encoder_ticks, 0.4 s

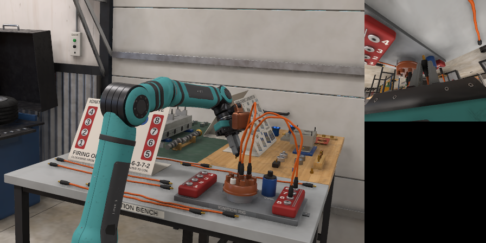R joints 7 10 88 -33 95 112, 696 -199 144, -27 -51 -82, 88 -47 0, 15. Base. Camera -795 -722 539, 87 45 -18, 46 -88 5
2128,2162,3044,1675,3134,3317,15,0,0,2048

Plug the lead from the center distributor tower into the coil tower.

2195,2130,3137,1437,3067,3252,0,0,0,2048
